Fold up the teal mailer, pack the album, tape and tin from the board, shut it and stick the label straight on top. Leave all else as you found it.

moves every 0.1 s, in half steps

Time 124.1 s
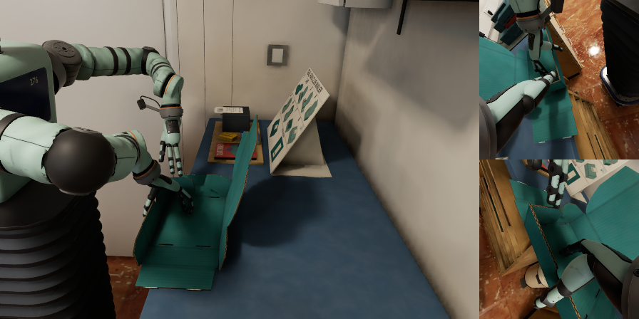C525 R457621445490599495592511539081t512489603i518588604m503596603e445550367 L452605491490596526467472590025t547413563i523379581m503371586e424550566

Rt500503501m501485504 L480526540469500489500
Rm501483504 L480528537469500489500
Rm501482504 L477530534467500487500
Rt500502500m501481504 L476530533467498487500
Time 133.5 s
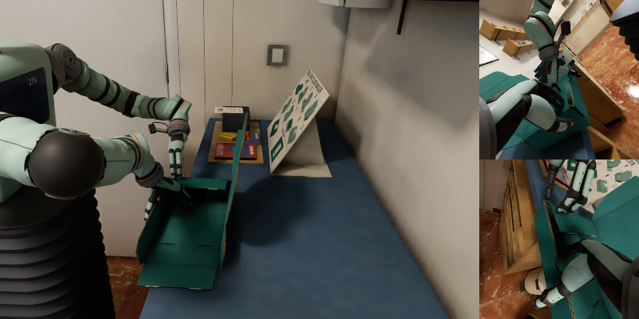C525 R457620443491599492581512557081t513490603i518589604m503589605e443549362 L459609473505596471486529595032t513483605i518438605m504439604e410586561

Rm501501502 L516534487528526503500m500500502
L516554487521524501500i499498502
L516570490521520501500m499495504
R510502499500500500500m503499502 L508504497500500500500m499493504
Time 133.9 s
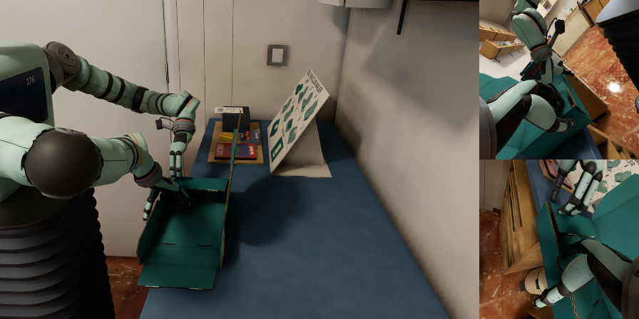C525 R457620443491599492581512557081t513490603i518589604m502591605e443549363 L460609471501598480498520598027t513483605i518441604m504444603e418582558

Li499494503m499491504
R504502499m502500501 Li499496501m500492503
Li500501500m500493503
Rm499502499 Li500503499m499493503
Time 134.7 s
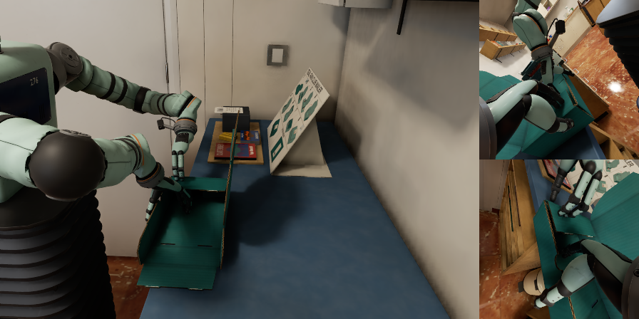C525 R458620442492599493581511557081t513490603i518589604m505590606e443548362 L462609472502598479497521598033t513483605i517438606m503437606e417582558

R501504490499500504500m498501500 L497504503482478501500
R500506494499500507500m497500500 L494502503479476499500m500498501
R500510497496502510500 L494496503477478497500m500501500
R501514496494502511500m497499501 L494490506476480496500m500502499
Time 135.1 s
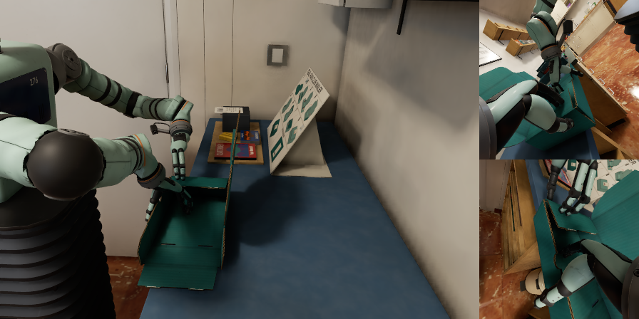C525 R458620442489599492581513558081t513489603i518589604m504591604e443548362 L461608472507593465481536592035t513483605i517438606m503433607e407587561

R500516494496500510500 L494490506479486496500m500503499
Rm497499502 L499494501489494497500m500504499
Rt499500500m497498502 L501498499i501500499
hold
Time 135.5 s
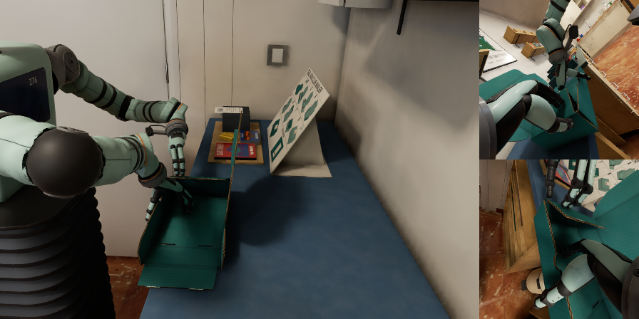C525 R458620442489599492580514558081t513489603i518589604m504591604e443548362 L460607473512589457477545586032t513483605i518439605m503437606e402590562

Rt499501500m497498503 L501500499m500501499
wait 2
R499518493t500501500
Rt500502500
Rt501502500 Li499500501
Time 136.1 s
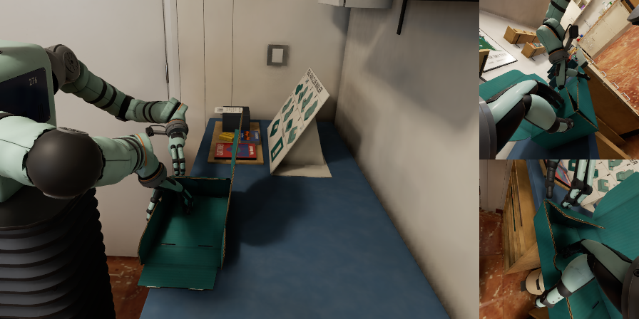C525 R458620442489599492580513559081t512491603i518589604m504590605e443548362 L460607473512589457477545586032t513483605i518438605m503438605e402590562

Rt501502500
Rt501502500m497499503
Rt500502500
hold
Rt499498501
Rt499497501
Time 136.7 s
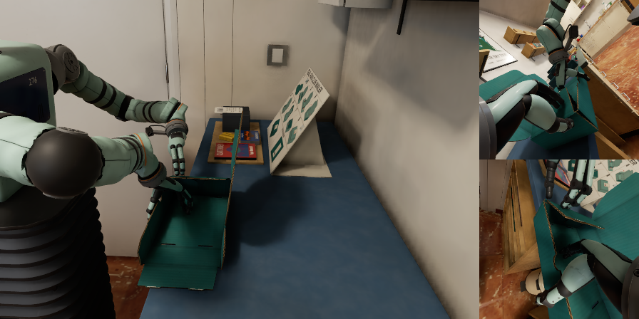C525 R458620442490599493580513559081t513492603i518589604m503590606e443548361 L460607473512589457477545586032t513483605i517439606m503438605e402590562

Rt499497500
Rt500499500 Li501499500
hold
R500520492494500511500m498498501
R501520490493496510500
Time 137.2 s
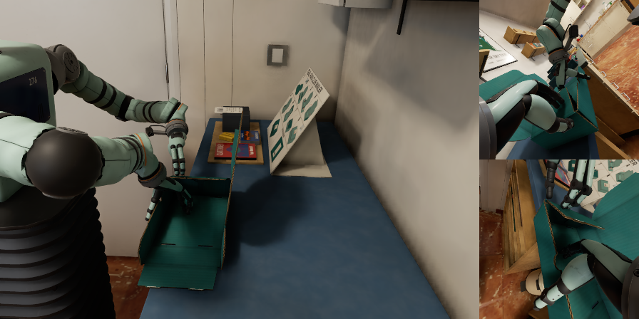C525 R458620442489599493580513559081t513488603i518589604m503590606e443548361 L460607473512589457477545586032t513483605i518438606m503438605e402590562

R501520490493494510500
R500518489496494510500t500502500 Li500499499
R500518489m498499502 L503504494508504503500
R499518490494500508500 L504512490523512506500
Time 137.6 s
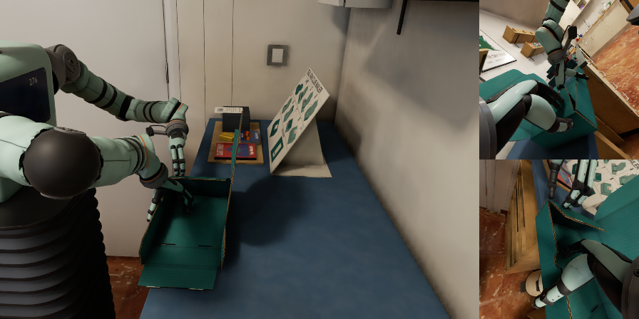C525 R459620442490599492577513563081t514490603i518589604m503589605e442547360 L460607473510590459477543588033t513483605i518438605m503438605e403590562

Rt499500500m498499502 L507514490530518507500
L510512493531520506500i500501501
Rt499501500 L510514493528522503500m500501501
L511518494525524503500
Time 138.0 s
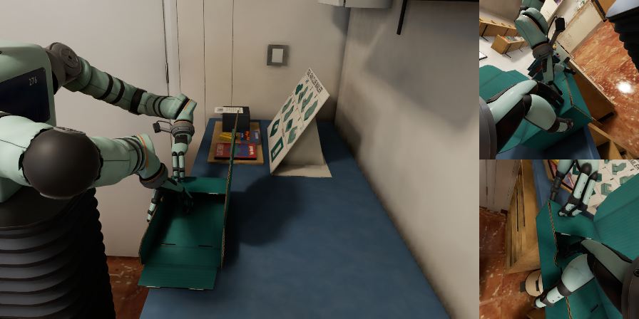C525 R459620442490599491576513563081t513490603i518589604m504590605e442547361 L461610472503598478490522597033t513483605i518437605m503438604e415583559

Rt499502500 L510522493518520501500i500501500
L507528490510516501500
L504530490504510501500
L501532493503506500500
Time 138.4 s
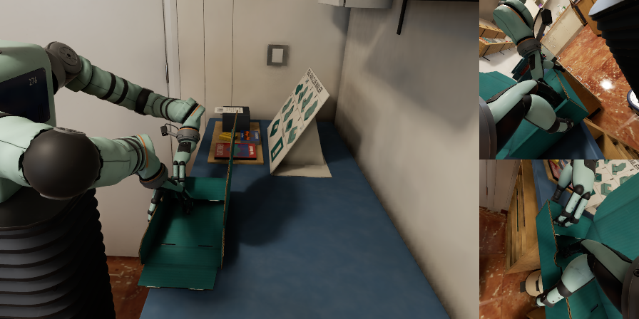C525 R459620442490599492576513563081t513492603i518589604m504590605e442547361 L463615470500599486503514599033t513483605i518438605m503437606e421582555

Rt500501500 L500526497511504500500m500502500
L501516499521502499500m500502500
Rt500502500 L503508497530502499500
Rt501502500 L504506496534502500500i500501500m500502500
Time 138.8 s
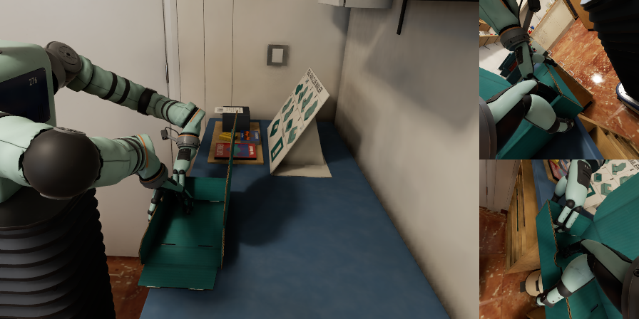C525 R459620442490599492576513563081t513493603i518589604m504590605e442547360 L463619470500600500505500600033t513483605i518438605m503438606e425580552

L504504496535500499500
Rm497498503 L501502496537500497500i499502500
L501502499527502499500
hold
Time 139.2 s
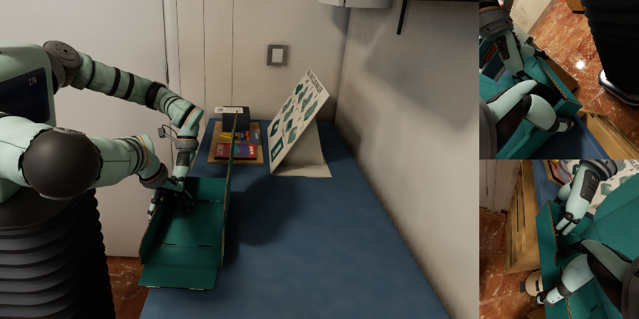C525 R459620441490599492576513563081t514494603i518589604m504590605e442547361 L463620470502597524506476597033t513483605i517438605m503437606e433574546

Rt499497500
Rt499496500
Rt499496500m496497502 Lm501503499
R500520494 Lm501504499
Li501502500
Li501502499m500504499
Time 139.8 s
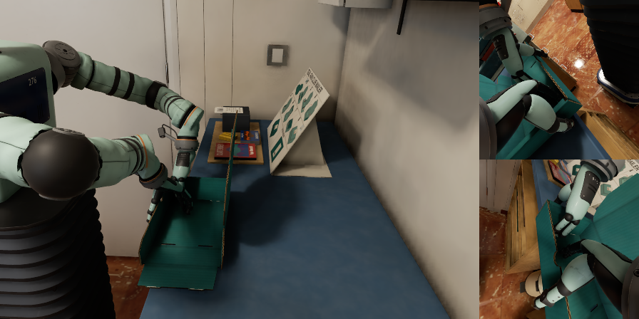C525 R459620441490599492576513564081t513489603i518589604m504590606e442547360 L463620470502597525506475597033t513483605i518438605m504437605e434574546

Rm496497501 Lt500498499m500503499
Lt500493500i500501500m500501500
Rt500501500 L501502504t500488500i500499500
Rt500502500m496496502 Lt500494499i499504500m500503500
Rt500503500 L500504506499500501500
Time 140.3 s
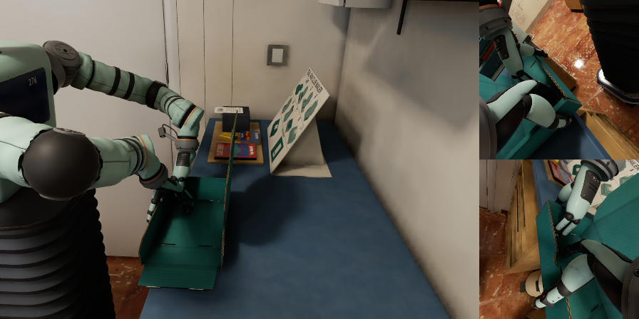C525 R459620442490599492576513564081t513490603i518589604m504590605e442547361 L463620470502597525506475597026t513476605i518437605m504436605e434574546

L500504506
Rt499502500 L501504507497500500500m500504499
Rt499502501 L501504507494500500500t500499499
Rt500503501 L501502507493500501500
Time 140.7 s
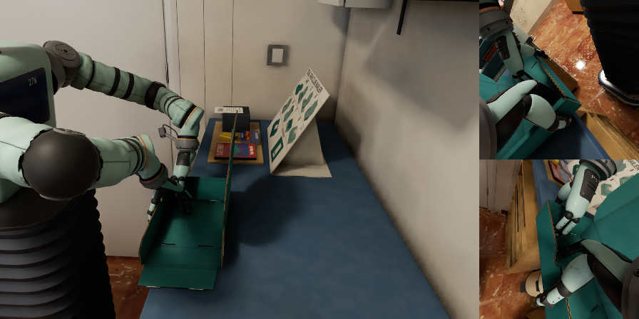C525 R459620442490599492576513564081t513492603i518589604m503590605e442547361 L463620470502598522506478597026t513476604i517437605m504437605e432575547

L501500507490500501500
Rt500504501m496496503 L501500507489498500500e480516511
Rt500502500
Rt500501500 L501500504497500500500
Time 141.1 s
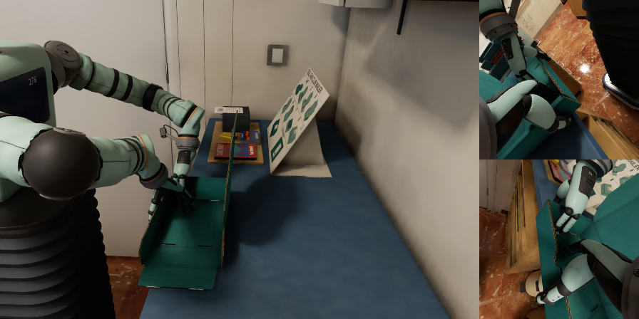C525 R459620442490599492576513564081t513494604i518589604m503590605e442547361 L463620471501599516505484599026t513475603i517437606m504437605e430577549

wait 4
Rm496495502
hold
hold
L501500504496500501500
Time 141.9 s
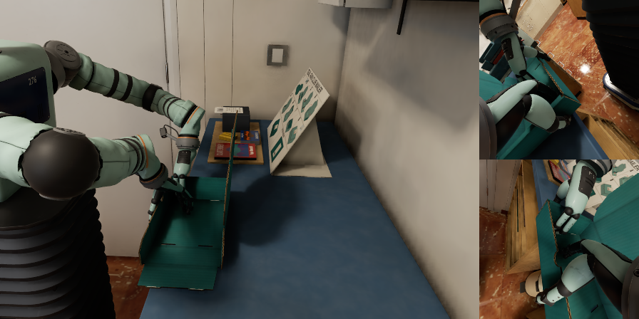C525 R459620442490599492576513564081t513494603i518589604m503590605e442547361 L463620471501599515506485599026t513475603i517437606m504436605e429577549

L501500504490500501500i500505499
L501500504487500501500
L501498504489500500500
L501498504
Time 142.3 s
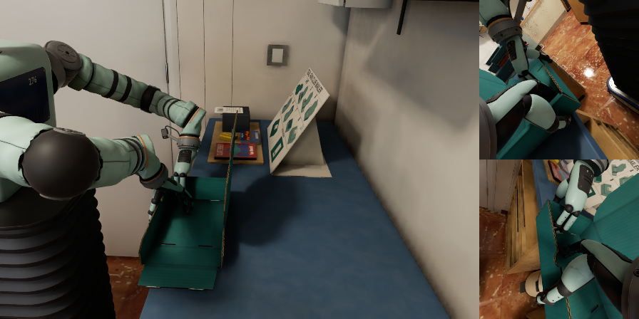C525 R459620442490599492576513564081t513494603i518589604m503590605e442547361 L463620471500600508506492600026t513475603i518437605m504437605e427579551

Rm496496503 L501498504497500500500
Lm500503499
hold
L501498501
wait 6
L501496501497500500500
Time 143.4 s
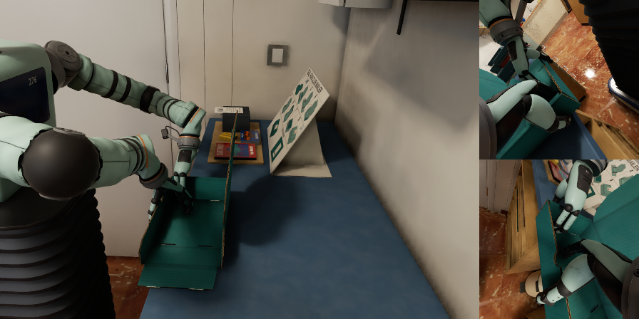C525 R459620442490599492576513564081t513494603i518589604m503590605e442547360 L463620471500600507506493600026t513475603i518437605m504436605e427579551

L501496504490500501500
L500496506484500501500
Rm497496502 L500494506482500501500m500504499
L501494504482500501500t500499500i500506499
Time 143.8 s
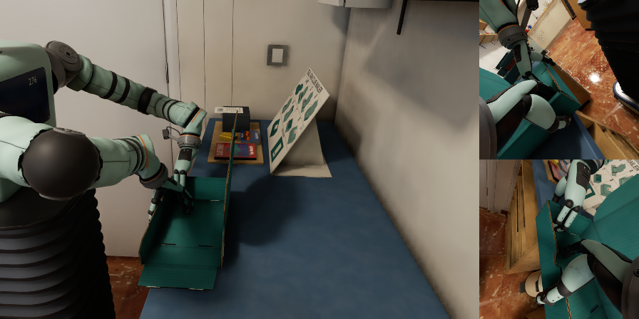C525 R459620442490599492576513564081t513494603i518589604m503590605e442547360 L463620472499600497506503600025t513475603i518437605m504437605e423581553

L501496504489500500500t500498500i500506499
Lt500497500i500507499m500504500
Lt501496500
Lt501495499i500509499m500506499
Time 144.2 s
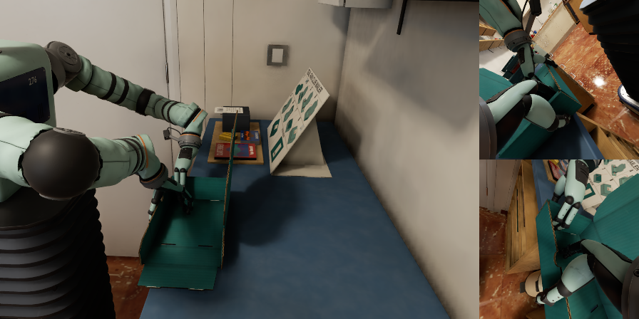C525 R459620442490599492576513564081t513494603i518589604m504590605e442547360 L463619472499600493506507600022t513473603i518438605m504438605e422582553

Lt501494498i500510498
L503498503t500493498i500511498m500507498
Rm496496502 Lt500493498i499511497m500507498
Lt500492497i499512497
Lt501491497m500508498
Lt501490497i500513497
Lt501489496i500514497
Lt501488496m500508498
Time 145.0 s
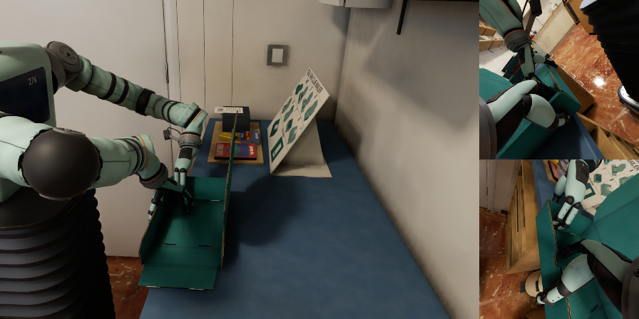C525 R459620442490599492576513564081t513494603i518589604m503590605e442547361 L463619472499600493506507600018t513471603i518440605m503439605e422582553

Lt501487495i499515496
Lt501486495m500509498
Lt501485494i499516495m501509497
Li500517495m501510497
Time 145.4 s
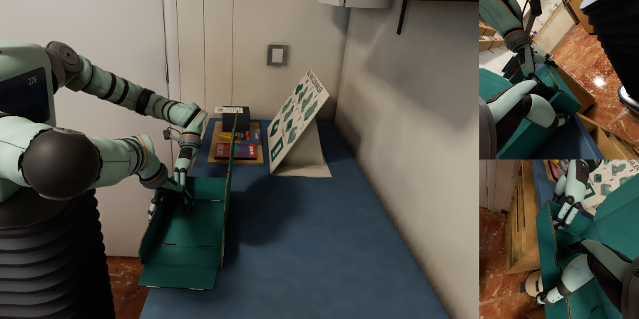C525 R459620442490599492576513564081t513494603i518589604m503590605e442547361 L463619472499600493506507600018t513470603i517440605m504440605e422582553

Lt502484493
Lt502483493i499518495
Lt502482492i499518494
Lt502481492i499519494m500511497
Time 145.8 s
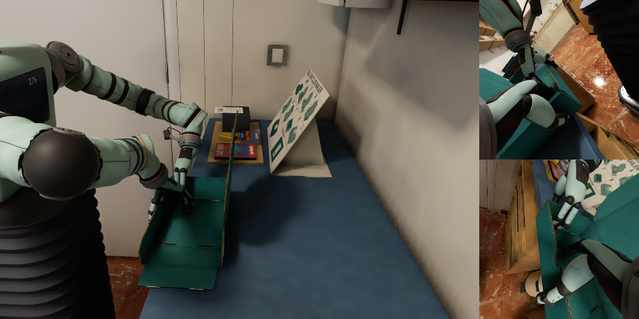C525 R459620442490599492576513564081t513494603i518589604m503590605e442547361 L463619472499600493506508600017t514470603i518441605m504440605e422582553

hold
Lt502479490i499520493m500511496
hold
Lt503476488i499521493m500512496
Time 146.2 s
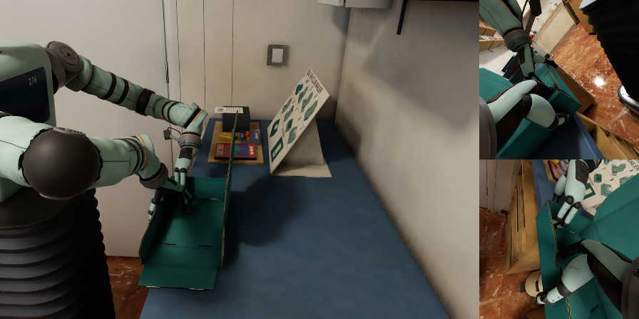C525 R459620442490599492576513564081t513494603i518589604m503590605e442547360 L463620472499600493506507600012t513468602i517444604m504444604e422582553

hold
Lt503475488i499520493
Lt503474486i499518492m500510496
Rm498497502 Lt503475486i500518492m500509497
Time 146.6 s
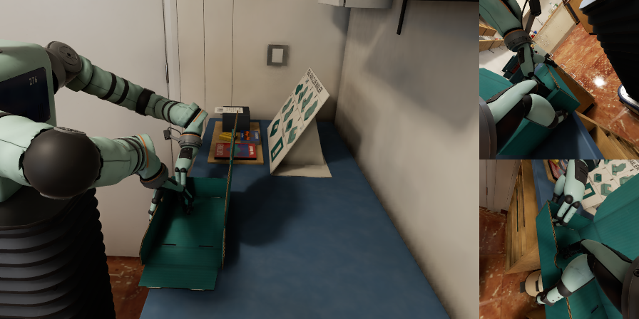C525 R459620442490599492576513563081t513494603i518589604m502589605e442547360 L463620472499600493506508600003t513465601i514449604m504449603e422582554

Lt503474485i501519491m500510496
Lt504473484i502520491
Lt504471483i498521491m501511496
Rm498498503 Lt502473485i495518492m501510496
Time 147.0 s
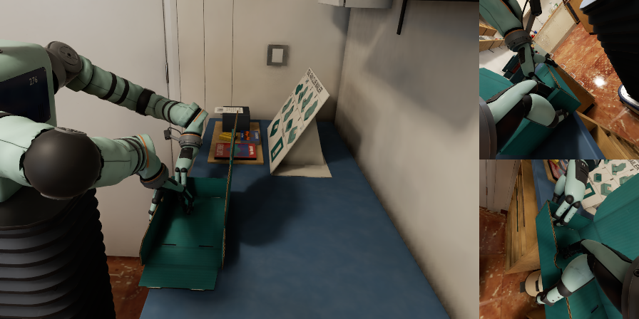C525 R459620442490599492576513563081t513494603i518589604m503589605e442547361 L464620472500600492506508600003t514465602i520450604m504449604e422582554

Lt502476487i497517493m500509496
Lt501479490i497515494m500508497
Rm499498502 Lt500483492i496512495m500507497
Rm499499502 Lt500485494i496510496m500505498
Lt500488495i498508497m500504498
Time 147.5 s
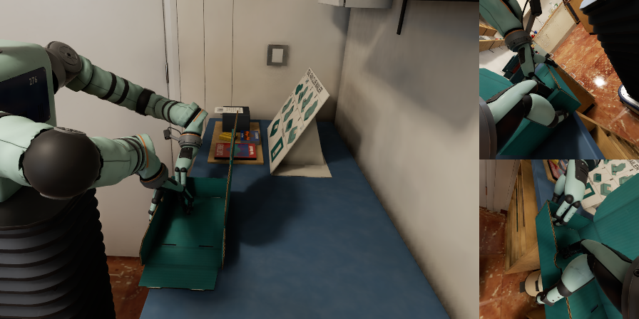C525 R459620442490599492576513563081t513494603i518589604m503589605e442547360 L463619472500600492506508600004t514466603i518450605m504449604e422582554

Lt500489496i499507497
Li500507498
Lt500488495
Rm499499502 Lt501486494i499509497m500505498
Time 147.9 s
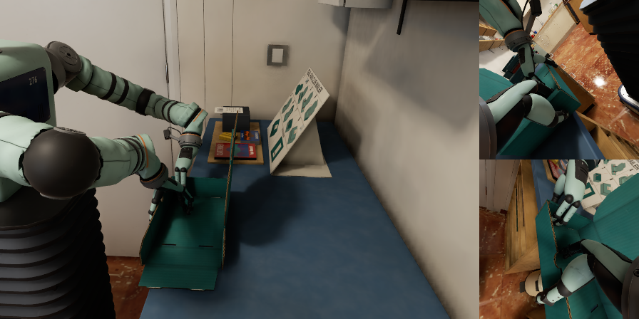C525 R459620442490599492576513563081t513494603i518589604m503589605e442547360 L463619472499600492506508600004t514466603i518449605m504449604e422582554

hold
Rm499500502 Lt501485494m500506498
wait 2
Lt500487495i500509497
Lt500488495
Lt500489496i500508498
Rm499500501 Lt500490496i500507498m500505498
hold
Lt500491497i500505498m500504498
Rm499500502 Lt500492497
Lt499493497i500504498
Lt500491497
Rt499500500 Lt500490496i500506498
Lt500486495i499508498m500506498
Rm499501502 Lt501485494i499509497m500506497
Lm500507497
Lt500488495i500508497m500506497
Lt500490496i500507498
Li500506498
Lt500491497m500505498
Li500505498
Rt500500499 Lt500490496
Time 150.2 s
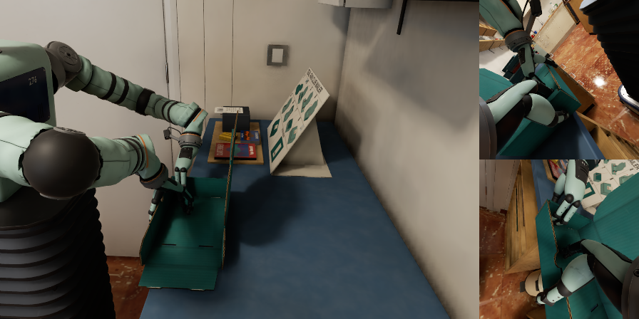C525 R459620441490599492577513563081t513494603i518589604m503590605e442547361 L463619472499600492506508600005t513467603i518449605m503449605e422582554

hold
Rm499501503
hold
Lt500489496i499506498m500506497
Rt500497501
Rt500496501m499501501
Rt500496501 Lt500488495
Rm499502501
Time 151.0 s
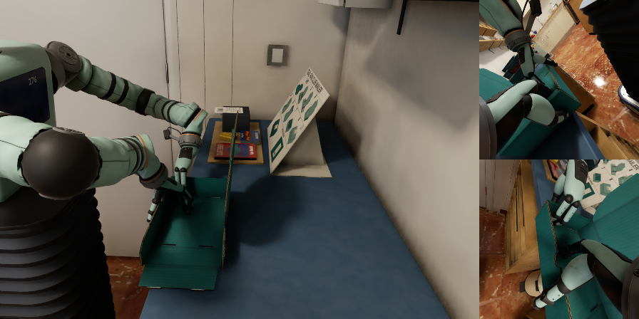C525 R459620441490599492577513563081t513488603i518589604m504590606e442547360 L463619472499600492506508600004t513467603i517449605m503450604e422582554

R496508496t500505501i500496501m499496500
R492476494t500502500i500490501m500490499
R492442497494500508500i500488501m500487500
R496420504497496506500t500499500i500495500m500490499 Li500507498m501507497
